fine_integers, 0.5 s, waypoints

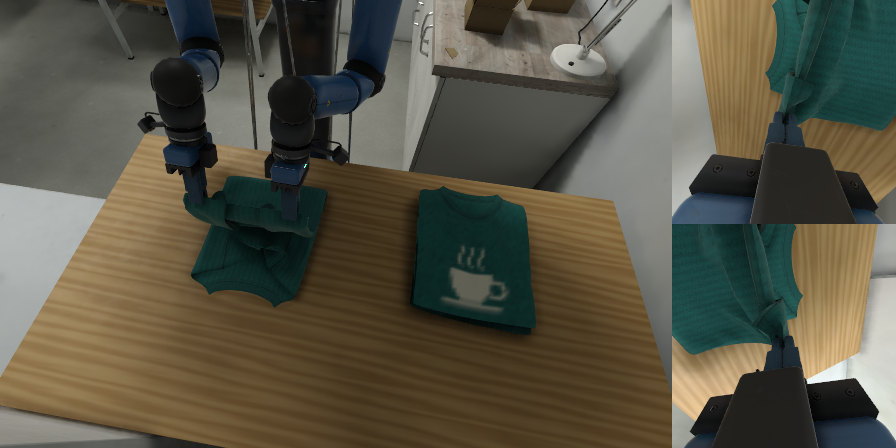R 490 -84 193, 36 1 -93, 93 0 36, 5. L 490 110 194, 37 0 -93, -93 0 -37, 7. Base. Camera 844 250 787, -50 -7 -86, -19 98 3
49037,-8371,19291,20157,20241,3854,546,48993,10988,19402,-20197,20096,-3788,664,0,0,0

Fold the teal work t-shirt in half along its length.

51459,-8359,15415,21143,21054,2273,717,51559,11008,15532,-21129,21024,-2270,679,-14,0,0
